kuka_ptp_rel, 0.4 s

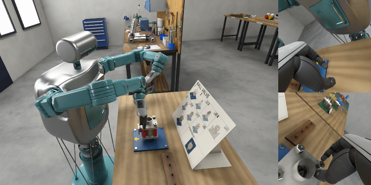R joints 119 4 -111 96 95 -104 156, 459 -66 145, 0 -1 -100, 34 -94 0, 15, tips 15 26 124, 17 68 126, 6 44 66. L joints 101 54 -83 101 129 -87 -71, 414 206 188, 0 0 -100, 50 87 0, 15, tips 15 -26 124, 15 -68 126, 6 -44 74. Torso joints 287. Base. Camera 675 -712 740, -29 81 -51, 95 31 -5

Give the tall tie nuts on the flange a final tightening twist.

R: PTP_REL {A1 1.66, A2 0.07, A3 0.28, A4 -0.19, A5 1.41, A6 -0.32, A7 -0.86}
R: GRIP(16.7)
R: SET_index({index_x -1.2, index_y -2.4, index_z 0.7})
R: SET_middle({middle_x 0.0, middle_y 0.0, middle_z 4.7})
L: PTP_REL {A1 -0.25, A2 0.02, A3 -0.12, A4 0.01, A5 -0.14, A6 0.18, A7 -0.16}
L: GRIP(15.2)
SET_torso({t1 1.9})
